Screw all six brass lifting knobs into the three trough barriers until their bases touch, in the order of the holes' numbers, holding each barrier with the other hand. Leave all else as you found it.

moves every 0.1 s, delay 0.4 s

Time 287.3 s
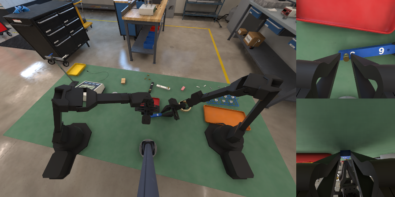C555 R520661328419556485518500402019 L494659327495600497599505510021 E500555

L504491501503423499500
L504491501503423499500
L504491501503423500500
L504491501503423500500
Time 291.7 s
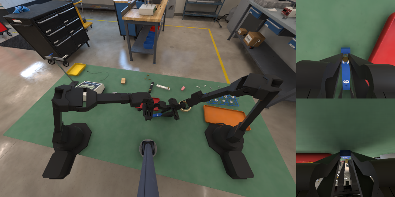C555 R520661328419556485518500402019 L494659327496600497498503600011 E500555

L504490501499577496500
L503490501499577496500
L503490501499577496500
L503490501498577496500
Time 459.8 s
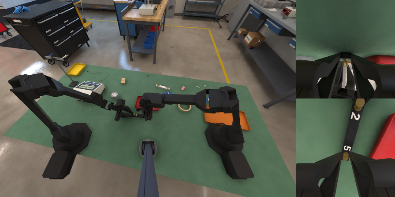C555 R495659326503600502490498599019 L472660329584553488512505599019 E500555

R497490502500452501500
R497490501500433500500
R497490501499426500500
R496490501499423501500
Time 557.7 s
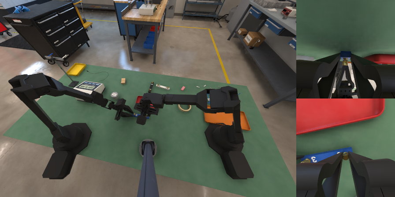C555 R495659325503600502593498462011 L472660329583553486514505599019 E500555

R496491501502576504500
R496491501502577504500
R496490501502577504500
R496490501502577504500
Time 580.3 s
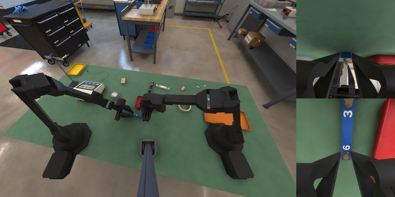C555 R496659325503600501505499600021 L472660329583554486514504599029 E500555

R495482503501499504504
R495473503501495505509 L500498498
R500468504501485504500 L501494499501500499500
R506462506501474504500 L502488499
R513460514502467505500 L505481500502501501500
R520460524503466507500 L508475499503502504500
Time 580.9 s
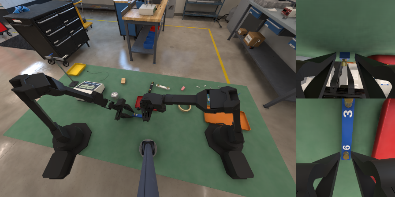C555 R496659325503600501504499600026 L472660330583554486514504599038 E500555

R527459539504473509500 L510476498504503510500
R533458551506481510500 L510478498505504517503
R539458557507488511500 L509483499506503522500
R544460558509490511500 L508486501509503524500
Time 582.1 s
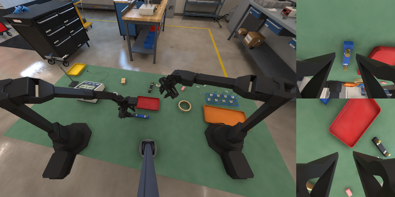C555 R526637356485598514444480581030 L473656327546588488511508599042 E500555

R522485510
R511488505
hold
hold
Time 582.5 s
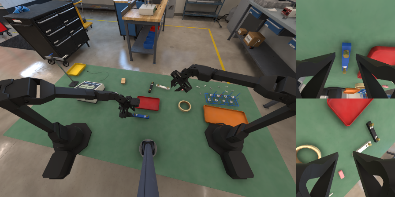C555 R543631365480595524438469572030 L473657328540591491512504599042 E500555

L503498503501500498497
L500502503500500498494
L499507504
L498511503500499499500
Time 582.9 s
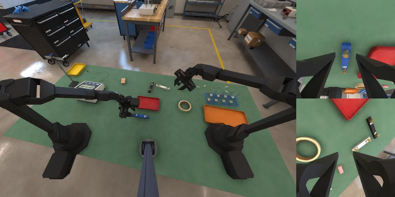C555 R547630366479594526437467570030 L473657328540591491512504599042 E500555

L498511504
L500508503
hold
L501501503500499499497
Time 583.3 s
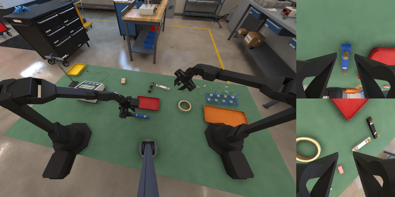C555 R547630366479594526437467570030 L472658328541591491513504599036 E500555

hold
hold
hold
hold
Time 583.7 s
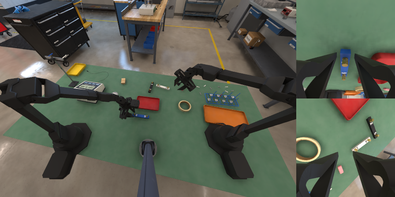C555 R547630366479594526437467570030 L472661328540591491512504599036 E500555

L500497502501500499467
hold
hold
hold
hold
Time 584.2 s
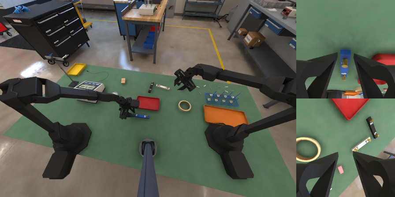C555 R547630366479594526437467570030 L472662328540591491512505599033 E500555

hold
L502486505501500498500
L502474507502499497500
L501460509
L502448513503498497500
L505444520503498502500
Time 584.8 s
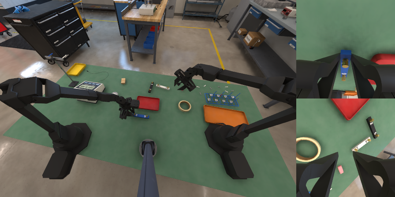C555 R547630366479594526437467570030 L472662328540591491512505599019 E500555

L509444529503496507500
L515444541504494512500
L520444551505492515500
L526450556505490516500
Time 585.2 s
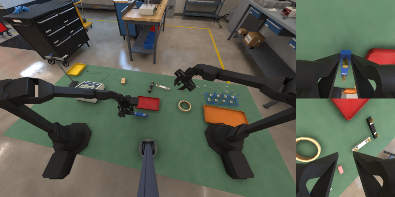C555 R547630366479594526437467570030 L471655329539591490511506599019 E500555

L531457557505489513500
L540469555504489508500
L548481553503489502500
L556496549503489496500
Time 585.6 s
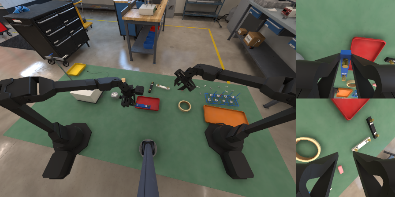C555 R547630366479594526437467570030 L475640340526596494504505600019 E500555

L561507544503489490500
L563516540503490485500
L563520536503491482500
L558524533504492482500
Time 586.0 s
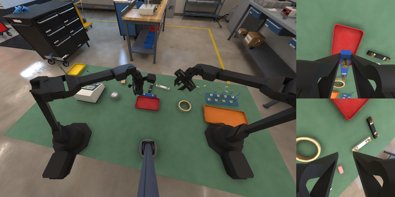C555 R547630366479594526437467570030 L487633356516599499492503600019 E500555

L553527529504493482500
L545529521504495485500
L536528512
L525525505502499493500
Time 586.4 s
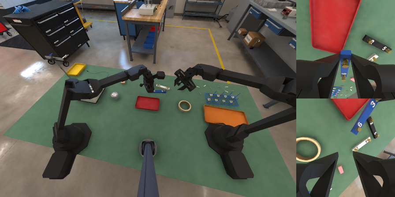C555 R547630366479594526437467570030 L506642368527596502482503598019 E500555

L517520499
L512510498501501497500
L509502499
hold
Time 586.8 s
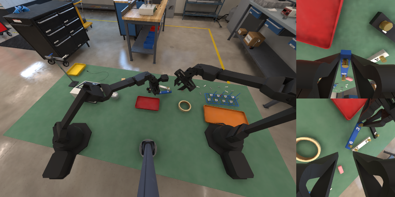C555 R547630366479594526437467570030 L517656374537593506477503597019 E500555

hold
hold
L505496499501501498523
hold
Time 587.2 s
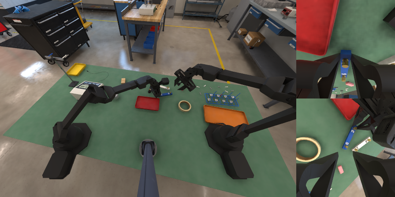C555 R547630366479594526437467570030 L520662373538592506477503597019 E500555

hold
L505493497
hold
hold
hold
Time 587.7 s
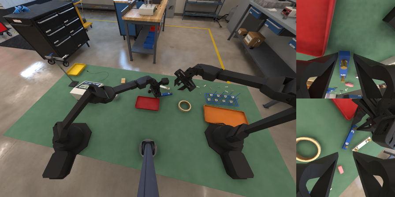C555 R547630366479594526437467570030 L519663374539592507477503597036 E500555

hold
R500489502503500502504 L504476497501501497500
R500489502503500502513 L501459500502500496500
L495445503503499496500
R500490502503500502512 L487431508504498496503
L475426516504495496500
R500490501502500502511 L462430523504492497503
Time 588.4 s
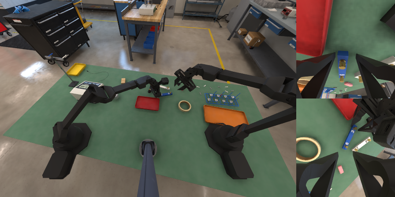C555 R547630366479594526437467570032 L519663375539592507476503597042 E500555

L450434530504490498500
R500490501502500502504 L443437532505489499503
L439439528505490499500
L437441521505490499503
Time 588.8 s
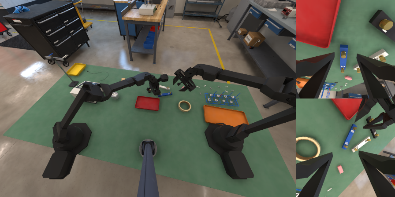C555 R547630367479594526436467570053 L516653374539592507476502597045 E500555

L435444514505490499500
L432448510505490500503
L429452506505490500500
L427456503504490500503
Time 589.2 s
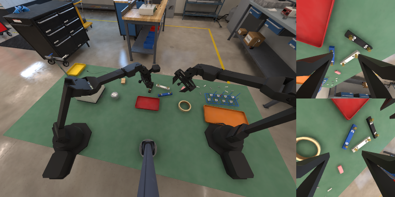C555 R547630366479594526437467570066 L500640383536593513466500594051 E500555

L426460498504490500500
L427465494504490500503
L428468489504490501500
L429472485504490501500
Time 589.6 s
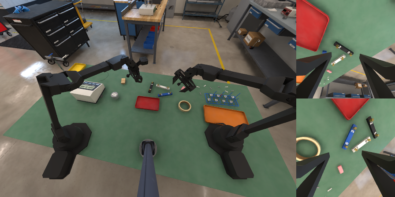C555 R547630366479594526437467570066 L479629386531593518457497590057 E500555

L430476481504490502500
L430480477504490502503
L431484472504490502500
L432488468504490502500
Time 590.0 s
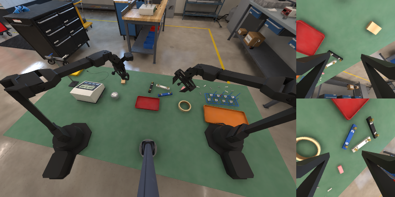C555 R547630366479594526437467570066 L456622385527594522447495585063 E500555

L435493465503489502500
L438498462503489502500
L442503461503490502500
L447506461503490502500
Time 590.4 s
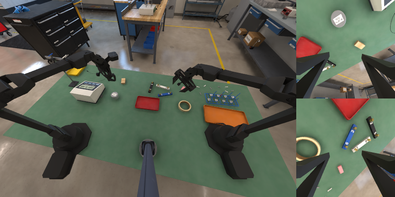C555 R547630366479594526437467570066 L434618378521594526439492579066 E500555

L457507467502492502500
L468505474502494502500
L481502484
hold
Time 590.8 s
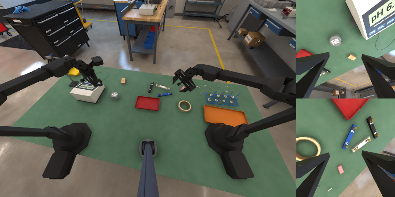C555 R547630366479594526437467570066 L415619366515595529431489571066 E500555

hold
hold
hold
hold
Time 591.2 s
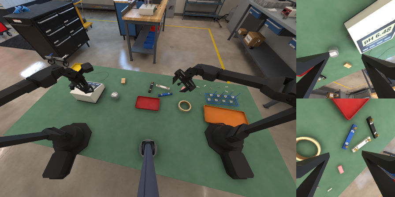C555 R547630366479594526437467570066 L403622357510595531426486566066 E500555

hold
hold
hold
hold
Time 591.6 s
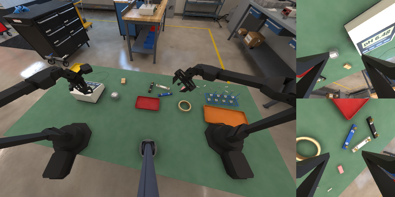C555 R547630366479594526437467570066 L403622356510595530426486566066 E500555

hold
hold
hold
hold
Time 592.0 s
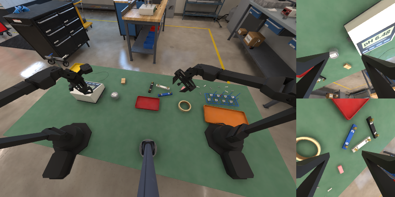C555 R547630366479594526437467570066 L403622356510595530426486566066 E500555

hold
hold
hold
hold
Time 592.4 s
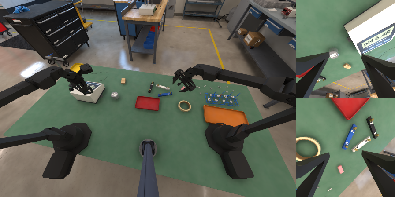C555 R547630366479594526437467570066 L403622356510595530426486566066 E500555

done
